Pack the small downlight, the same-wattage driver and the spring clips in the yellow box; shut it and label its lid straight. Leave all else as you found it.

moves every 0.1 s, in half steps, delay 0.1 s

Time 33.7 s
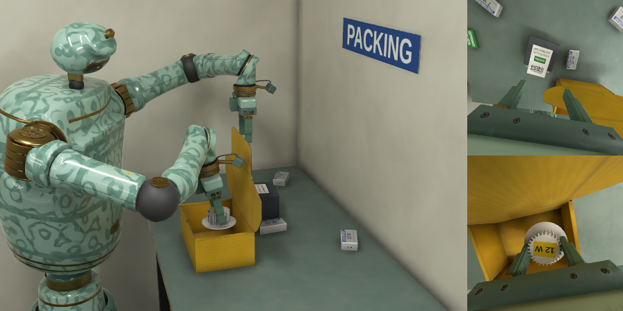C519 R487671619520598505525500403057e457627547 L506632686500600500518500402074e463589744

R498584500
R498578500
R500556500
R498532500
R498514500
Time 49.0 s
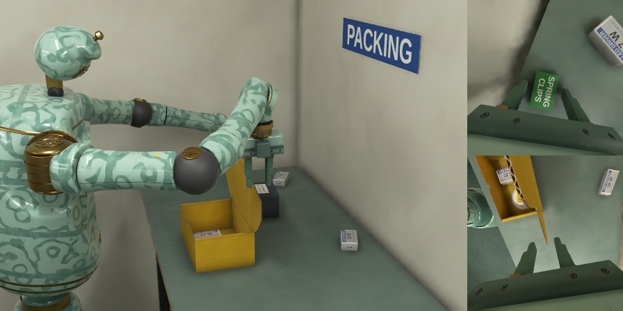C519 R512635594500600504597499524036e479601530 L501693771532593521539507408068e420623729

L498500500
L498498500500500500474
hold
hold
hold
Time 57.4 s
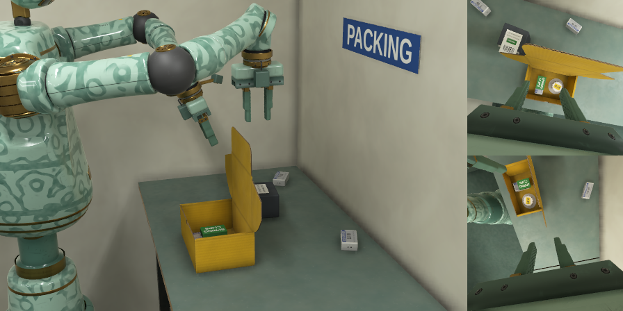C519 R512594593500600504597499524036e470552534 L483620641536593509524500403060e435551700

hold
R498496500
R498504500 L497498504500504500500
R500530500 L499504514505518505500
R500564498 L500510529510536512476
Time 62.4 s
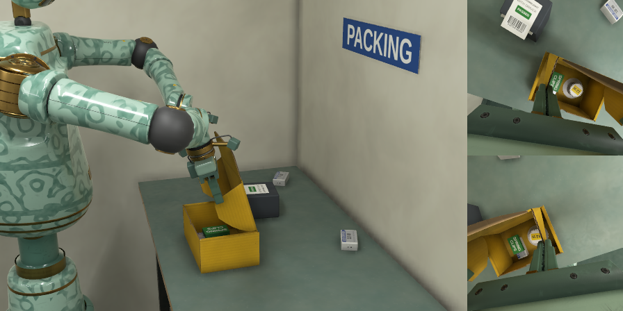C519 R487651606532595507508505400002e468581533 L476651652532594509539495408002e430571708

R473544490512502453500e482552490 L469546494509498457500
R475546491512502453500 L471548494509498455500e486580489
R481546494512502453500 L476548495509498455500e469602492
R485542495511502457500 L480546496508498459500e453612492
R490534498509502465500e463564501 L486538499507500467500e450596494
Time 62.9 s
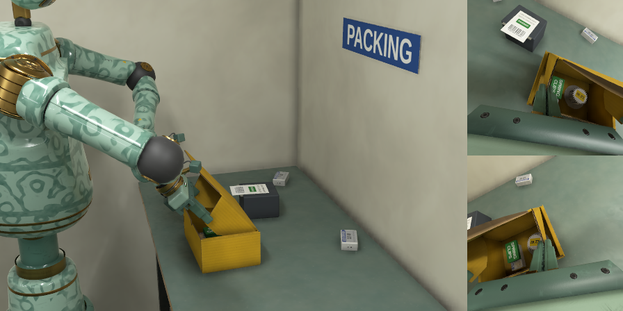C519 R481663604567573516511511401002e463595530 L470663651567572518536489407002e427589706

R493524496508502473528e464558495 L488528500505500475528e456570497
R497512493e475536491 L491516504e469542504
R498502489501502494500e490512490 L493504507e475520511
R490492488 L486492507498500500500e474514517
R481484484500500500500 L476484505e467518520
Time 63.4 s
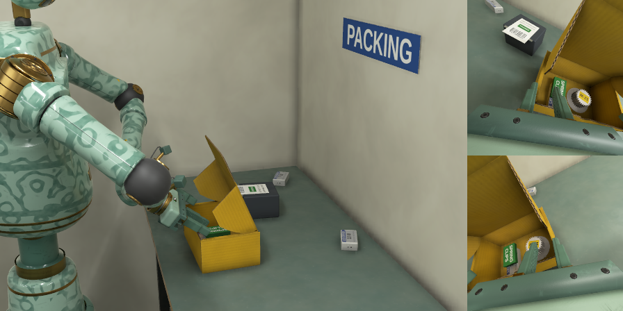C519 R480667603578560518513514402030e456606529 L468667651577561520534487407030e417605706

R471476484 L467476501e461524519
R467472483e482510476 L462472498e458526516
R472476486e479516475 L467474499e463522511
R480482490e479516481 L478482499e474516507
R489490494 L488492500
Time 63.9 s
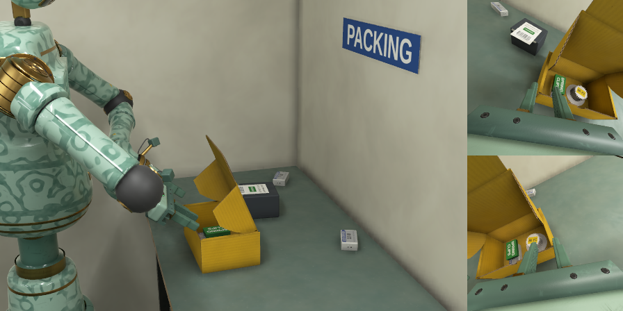C519 R473661599577561519513514402030e453607523 L460661652577561519534486407030e408610711

hold
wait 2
L500498500
hold
R500500500491494504500 L500494502493498505500
R505500497480484510500 L500486502478496516500
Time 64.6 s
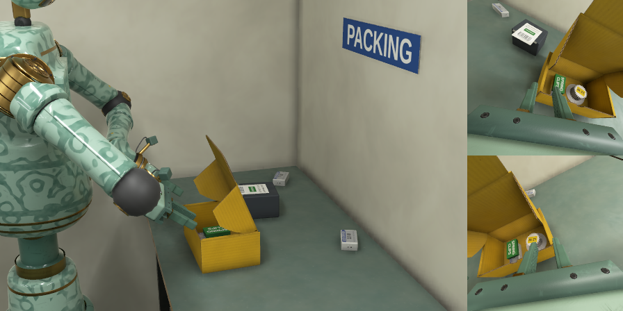C519 R472660599577562518514512402030e452608522 L459660652576562519535485408030e406611712

R516496493466474517540 L501472504460492526510
R527492487456466524540 L504458509448486532500e495438554
R534488484454458527540 L510450510443480531500e490432557
R537488481456454528536 L512450511439476530500
R535486481457450528500 L514454511437472528500
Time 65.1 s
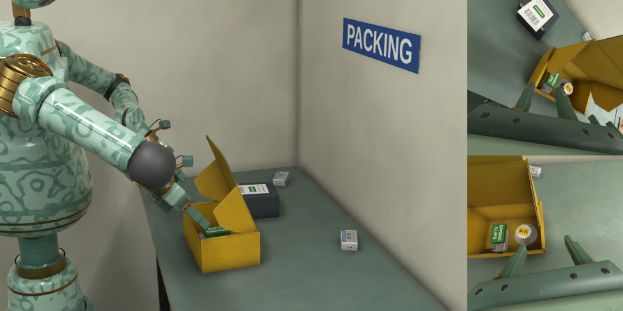C519 R478659596560579514541485410089e460595521 L460651653558581498551461423040e405600722

R530486482461448531500 L518456512438472526500
R530486484463448531500 L522456513438472524500
R530486484467446532500 L523456515436472522500
R528486483471442533500 L525454515437474520500
R528484483475442534500 L527452518435476519500
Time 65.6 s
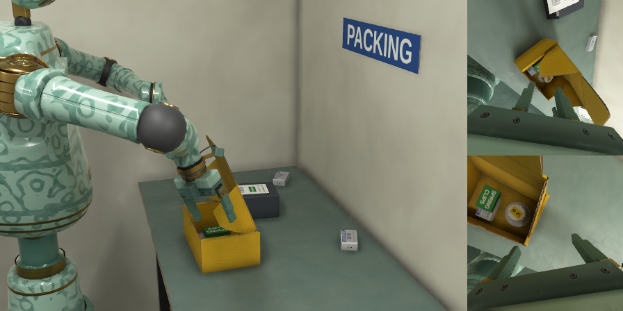C519 R486655591530595507582478447102e466576520 L465640657544582463576444468040e396589732

R530484484479440532500 L531448519433480517500
R532484484485440536500 L533444519431484517500
R530484484486440536500 L533440517430490514500
R532480484490440537500 L532438513428496512500
R525482487495444534500 L526448503433500509500
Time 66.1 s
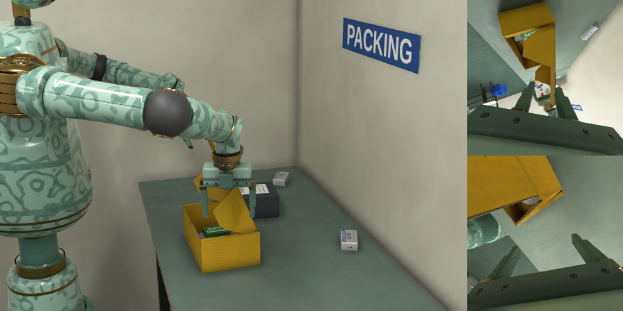C519 R495651587498600499600502499102e468570525 L474626662541554426587451513040e388586736

R514488491498454528500 L518464491445504507500
R506494493500470518500 L509480486462506505500e507548477
R501498496500486508500 L502492488482504500500
hold
R498500500500500500500
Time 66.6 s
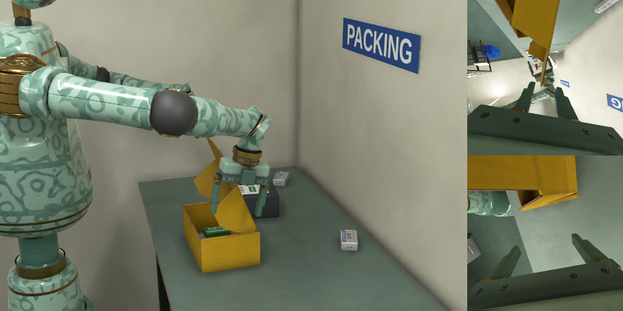C519 R498649585481598495594520527102e469572531 L478619661537527411589462526040e388596732

hold
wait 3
L498500498
hold
L498500498
hold
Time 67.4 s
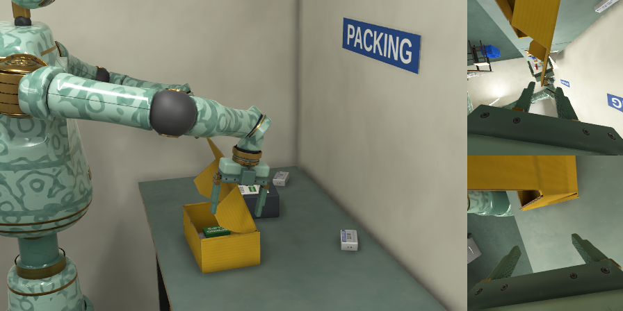C519 R498649585481598495594520527102e469572531 L477619660537527411589462526040e388596732

L498500500
R498498500500500500503 L498500498
R498498498 L500502488
R497500495 L501506474
R497500495 L508510461
R497500495 L516512452500500500492
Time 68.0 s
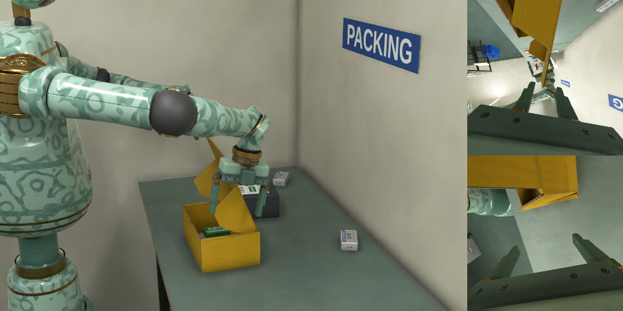C519 R498649584481598495594520527105e469572531 L478620657537527411589462526040e390598730

R497498495 L516510460
R497498493 L512508472500500500460
L505504485
L500504492500500498500
R498500500500502500500 L484510491505500487500
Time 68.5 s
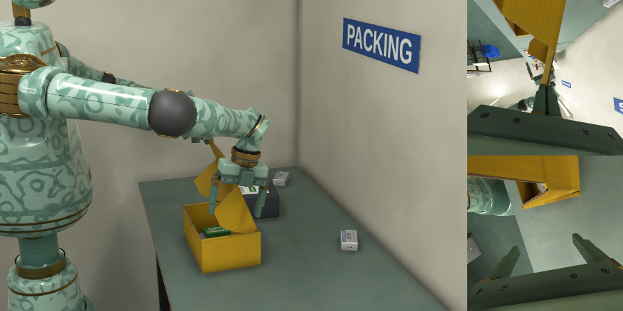C519 R497649583481598495594520527105e469572530 L481622649537527411589462525002e394600727

L464520486508500471500
L450532484514500454500
L442540482516502442500
L446544483520502435500
L454544484520500431500
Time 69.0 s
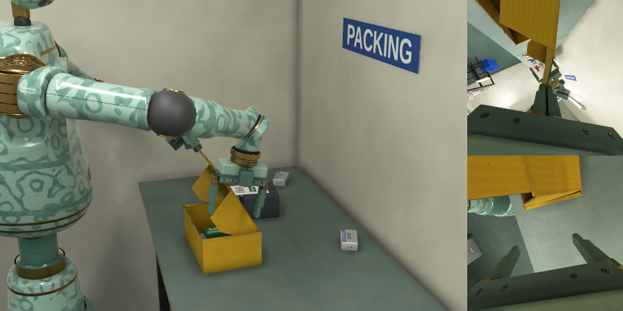C519 R497649583481598495594520526105e469572529 L470629646545521413570431520002e379609726

L464544488519500426500
L471542490519500426500
L481538494518500430500
L491534496518500434500
L498532498517500436500
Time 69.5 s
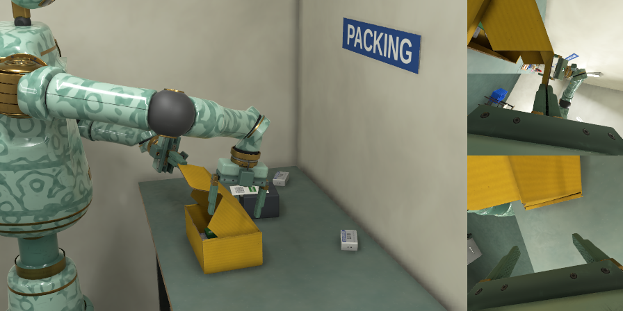C519 R497649583481598495594520526105e469572529 L463639644553506415522403506002e365624713

L502532498517500436500
L504532501519498439500
R499500504 L508530502519498439500
R493500523 L512528502516498440500
R486502548 L516524503516500442500
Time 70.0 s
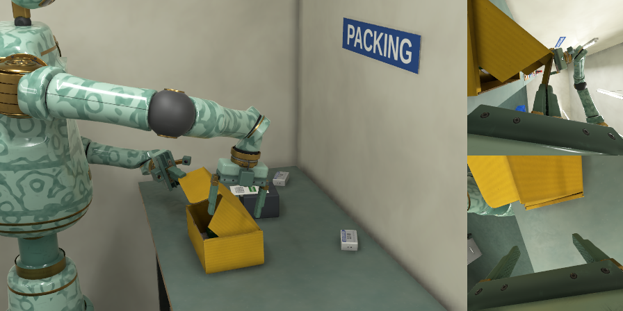C519 R497649584481598495594520526105e469572530 L463647644552490415467406491002e364635694

R480506580 L515522505515500446500
R473506603 L515518505514498452500
R468506614e505504593 L513514505512498462500
R469506612 L509508504508500471500e531502478
R470508604 L504504501505500485500
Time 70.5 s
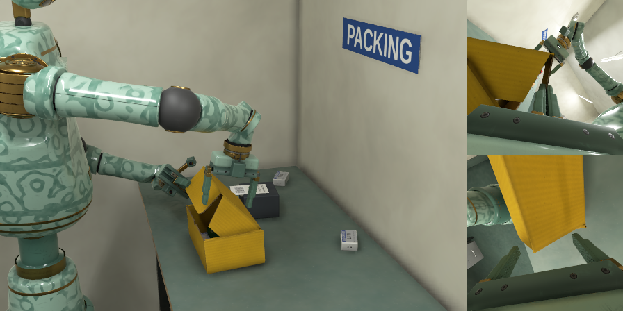C519 R492651604480598495594520526105e471574546 L467653645545478413430431480002e375637685

R475510593
R480516567
R488520540
R495514515
hold
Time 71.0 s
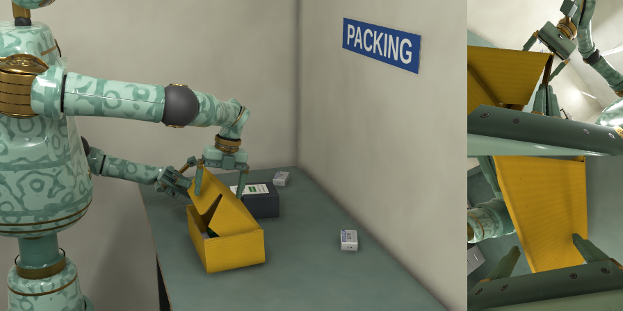C519 R486655626480598495594520526105e468578566 L468654645544477413426436479002e377638683

R500500498 L500498500500500498500
hold
R500500498500500500490
R502506492500500498500
R502514488501500494500 L498498500500500498510
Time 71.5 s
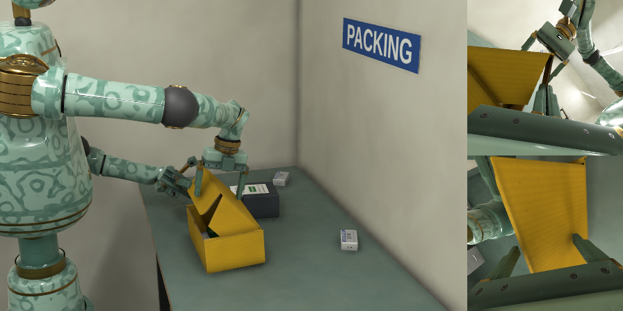C519 R486655626481598495594520526095e468578566 L468654645544477413426436479002e377638683

R502514488502500492500 L494498499500500498509
R501510494501500494496 L491498504
L486500520
R505508495499502496493 L480504537e489498512
R505512495500502492500 L473508552e489498512
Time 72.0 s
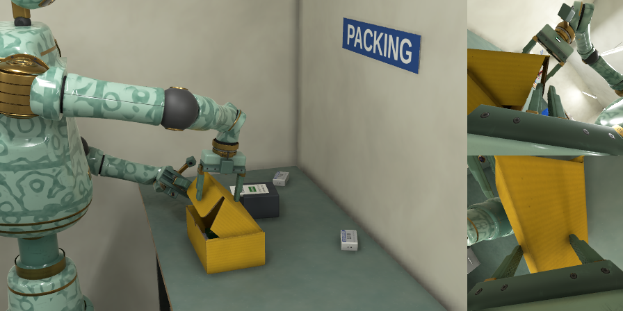C519 R486656624484599496595516527093e468578563 L467654646544478413426437479011e376638684

R507516493502502490491 L468512559e490498510
R505514497502502490500 L472512549e494498511
R504512499502502492500 L483508533e498498510
L492504517
hold
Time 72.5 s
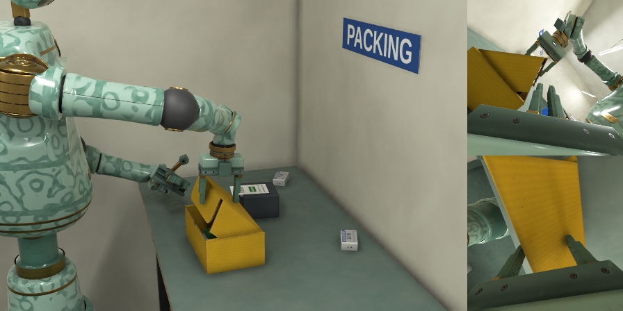C519 R487658624492600498596508526080e469578561 L460657659544477413425437479011e374637687

R500504498 L500500500
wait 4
L502500500
hold
hold
hold
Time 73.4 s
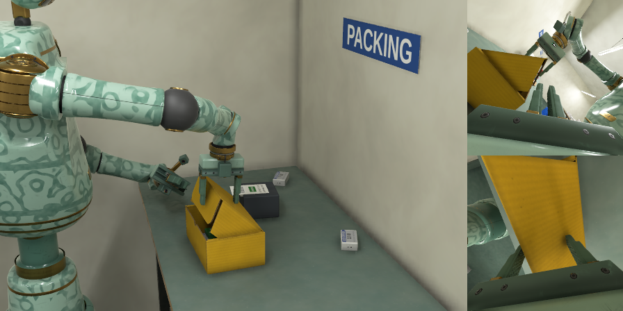C519 R487659624492600498596508526080e469578561 L460657659544477413425437479011e374637687

R501510496502498488495 L504502503513490495500
R501518496504494478500 L509506506529480486500
R497520495507496477500 L517510516543472480500
R495520495506498481500 L524514523552470476519
R495520495506500483500 L530516531558470477500
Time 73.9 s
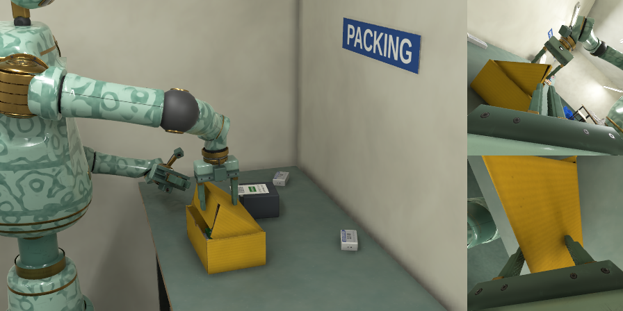C519 R487661624505600502596494529075e469578558 L463658661555491417424453455011e369638685

R495520497504500482500 L534518534562472478500
R495520497504500482500e501500496 L534520534563474480500
R496520497506500483500 L532522531565478483500
R496520497506500483500 L532524531566482485500
R495520497505500487515 L532524533570486488500
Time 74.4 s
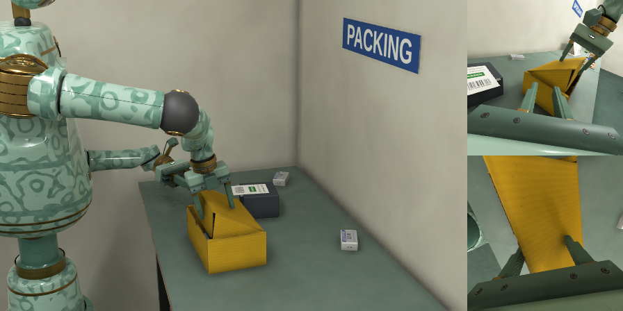C519 R485666623524597507593475528075e469579555 L472664670575524438435508425030e365640678

R489514496500500500500 L530524535569488492500
R483508494495500515516 L526524534571490494500e507502475
R477504491493500525500 L524526533570494498500e513502474
R477502493492500529500 L523526535571498500500e517502477
R483506494492500527500 L525524538571500504500e522502482
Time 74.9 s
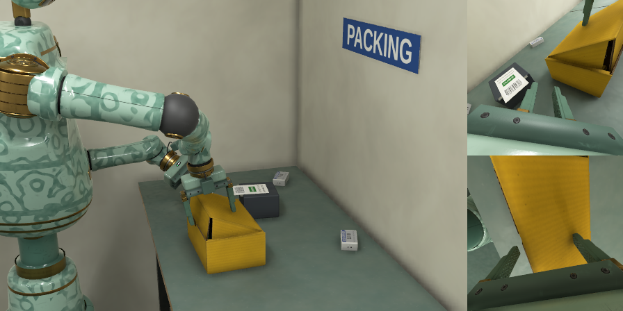C519 R482668622513599504595487529106e469580556 L480671680580551468441555441030e367640673

R488508498494500521500 L525522538570502508500e526502483
R492510498495500515500 L523520537571504513500e532500482
R494512499496500511500 L524516533568504516500
R496512499 L521510525556504516500
R496512499 L517506516542504515500
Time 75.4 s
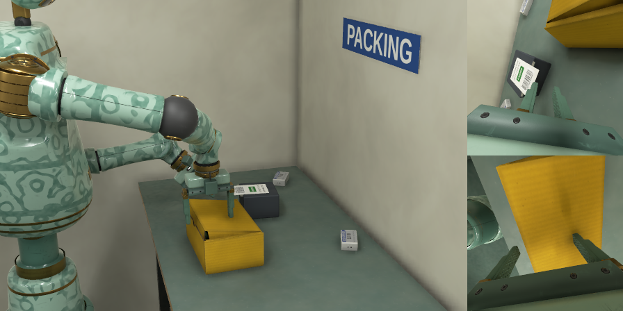C519 R480670622501600500596499529106e468582558 L486675688573568501433572483030e375640669

R498512500 L509504508525502509500
R498512500
L500500500502500500500
R498506500
hold
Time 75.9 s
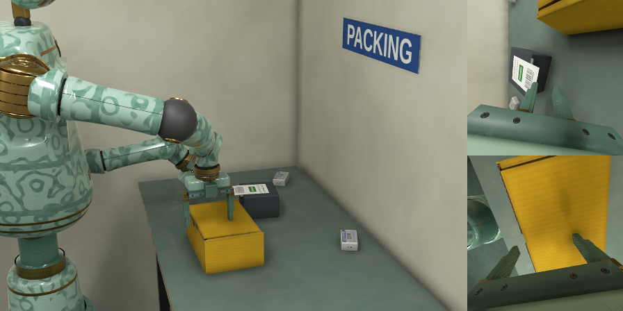C519 R480672622501600500596499529106e468583558 L487676689571570508430571492030e378640668

hold
hold
R498488500 L507500507
R498472498 L518502514
R506458491 L530502512
R517454479 L535500507
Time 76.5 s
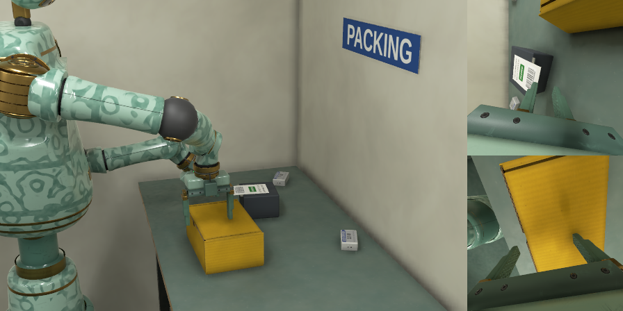C519 R480668621501600500596499529106e469580557 L490676691570570508430571492030e381639670

R531468457 L538498504500498500500
R548484436500500500460 L536496503500498500491
R555496423500500500460e502490439 L530488502
R557500420500502500460e500492441 L522478502500500500491
R559500420500502500460e497496444 L512480502
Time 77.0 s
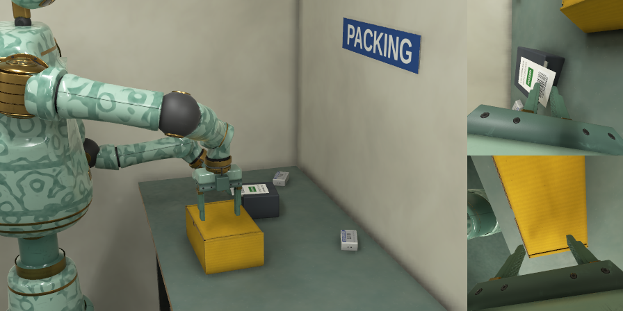C519 R491663607501600500596499529065e470576543 L498675692570571508430570491013e389637672

R559500422500502500460 L506492501500500500487
R548500434500500500479
R532500452 L496498499
R515500475
R506500493
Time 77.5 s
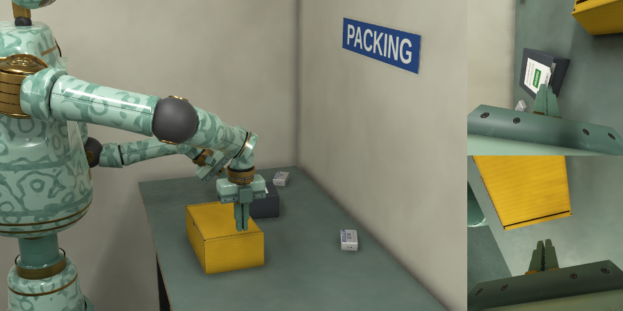C519 R503663591500600500596499528004e469577534 L500673692570571508430571491000e390637672

hold
hold
L504460501e510498490
L508420502e521494486
L512386500e535488487
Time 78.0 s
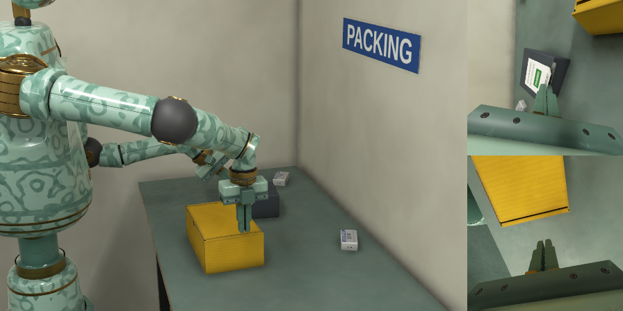C519 R503663590501600500596499528004e469577534 L500670692570571508430571491000e391636671

L514370501e547482489
L514380503e551478490
L512406502e545480491
L506446499
hold
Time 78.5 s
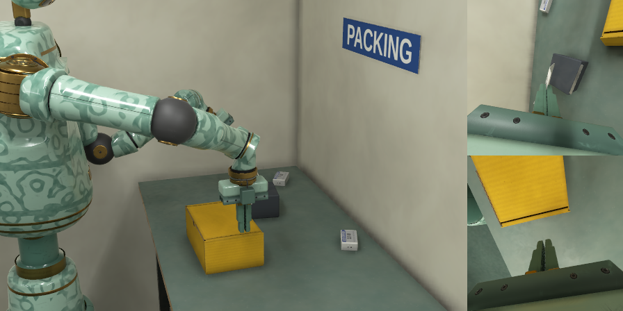C519 R503663590501600500596499528004e469577534 L503641693570571508430571491000e401632668

hold
hold
R500500500
R500510500e497530493 L500510500e493512533
R498528500e493566486 L500528500e485530564
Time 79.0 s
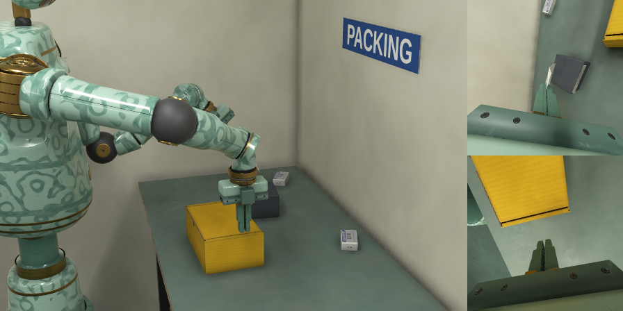C519 R503663590501600500596499528004e469577534 L503639693570571508430571491000e402632668

R498544498e491586484 L500546502e482542580
R500546500e494586489 L500546502e486540579
R500540500e496578489 L500538500e490534578
R500524500e494560491 L498522498e493514574
R500506500e495532495 L498506500e494496558
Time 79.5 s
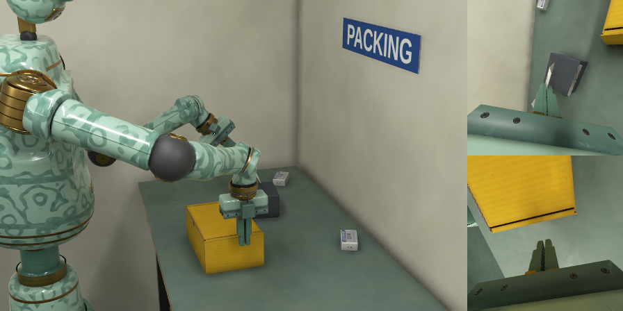C519 R503673590500600500596500528004e467596531 L504649693570571509430571491000e399641686

Re496510499 Le498490530
hold
hold
hold
R498476500 L492496470500498500500
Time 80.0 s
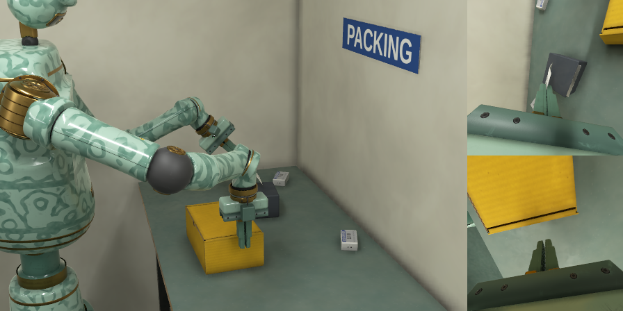C519 R503674590501600500596499528004e467601530 L504650693570571508430571491000e398640694

R496454499 L482492437500494500500
R496444499500502502500 L477490405500492500500
R498452498500502502500 L472492386500492500500
R500470500 L470492377500492500500
L470490376500492500500
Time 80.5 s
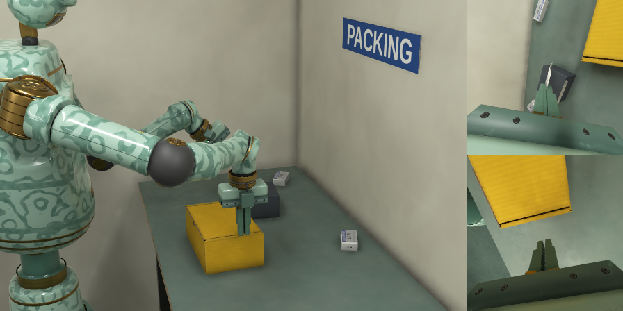C519 R503664590500600500596500527004e468595528 L499648675570571512430571488000e398644682

R498498502 L470490376500494502500
L468490375500494502500
L468490377500492500500e499496424
L469490383500492500500e514490454
L479500406500494500500e522488484
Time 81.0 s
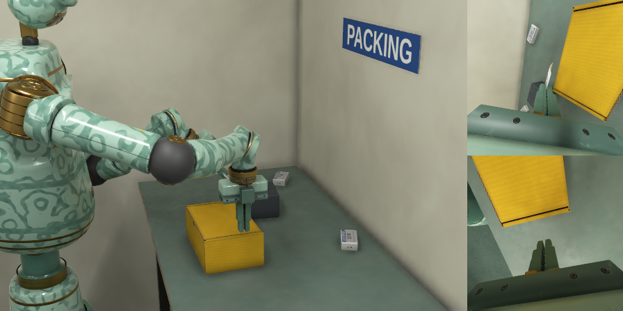C519 R503663591500600500596500527004e468595528 L491646643569571516431571483000e397646659

L487510434500496500500e523490499
L495512466500496500500e516494503
hold
hold
hold
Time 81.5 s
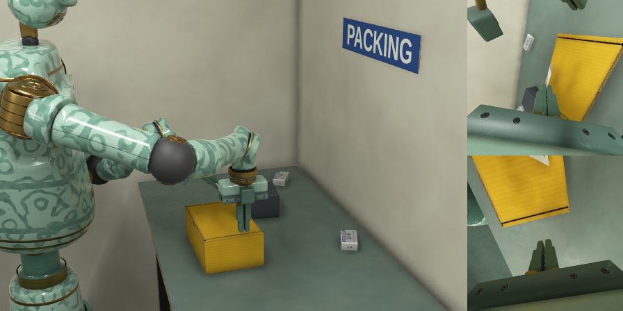C519 R503663591500600500596500527004e468595528 L488647628568571520432571480000e401644657

hold
L500508498
L503518496
L502522498
L500522500
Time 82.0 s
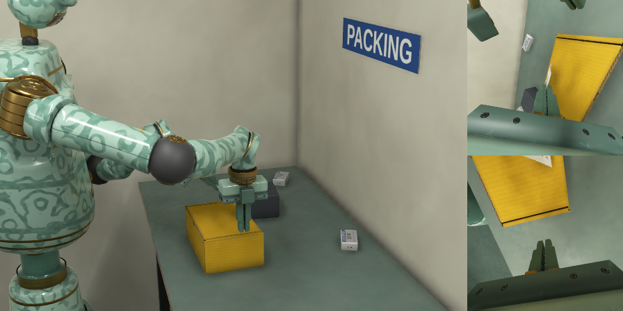C519 R503663591500600500596500527004e468595528 L488648627568571519432571480000e401644658

L500520500
L498518500
L489518496
L477520493
L477526493
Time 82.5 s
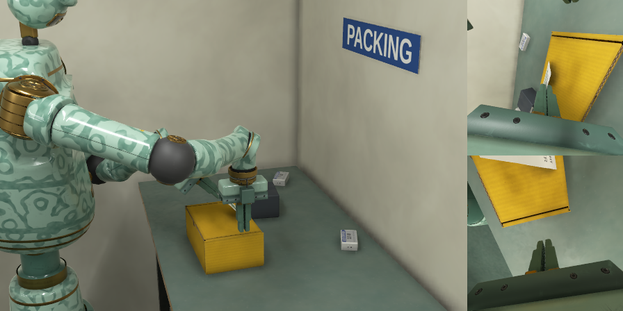C519 R503663591500600500596500527004e468595528 L488654627568571520432571480000e400645660

L480534496
L484540497
L486540497
L489536496
L490530498500500500512
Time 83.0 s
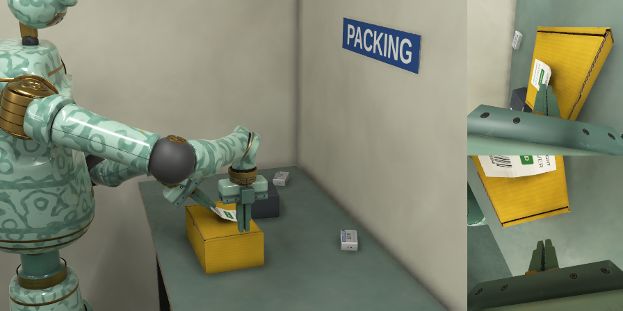C519 R503663591500600500596500527004e468595528 L483664626568571519432571480000e394647663

L494518499
hold
hold
L498498500
L492496498
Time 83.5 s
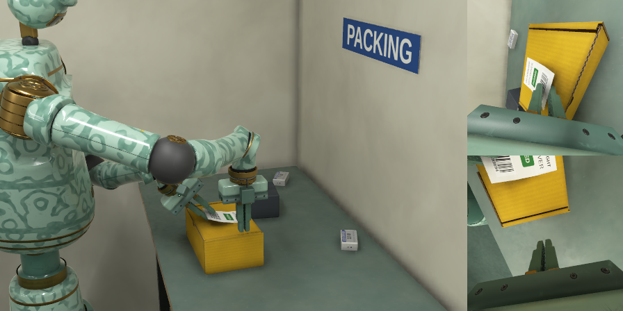C519 R503663591500600500596500527004e468595528 L482667625568571519432571480012e393648663

R499500504 L485494495
R496500522 L467490489
R492502547 L453484490e470508496
R490504580 L456468515
R487508605 L466456546500496500513
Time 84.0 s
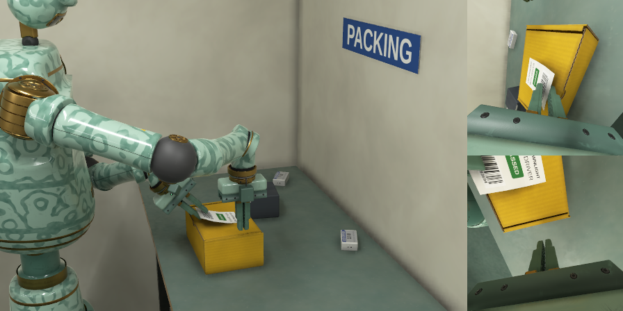C519 R502663597500600500596500527004e470596536 L474664624568571519432571480012e387649663

R485510615 L480458578500488502500
R483510615 L489464594502478500517
R484512607 L493468603502474500500
R487516593 L492470607502474500511e491502516
R492526560 L492470607500474500500e494502519
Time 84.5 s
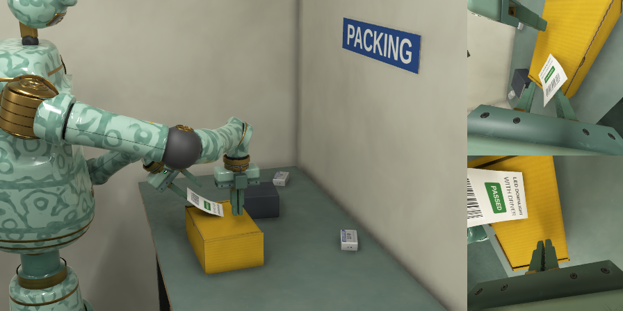C519 R499666623500600500596500527004e469598559 L470655643565571528435570472037e382650666

R497534526 L492470607500472500512e497500514
R500528502 L493470605502472500500
R500516498 L492470596502476500500
R500508498 L495480562502484498500
R500504500 L497492524
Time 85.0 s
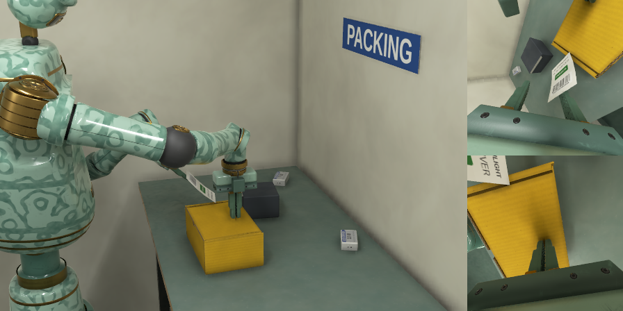C519 R497672631500600500596500527003e466601568 L468648670557571541443570458060e382650669

L501500504
hold
hold
R498496500
R493488496
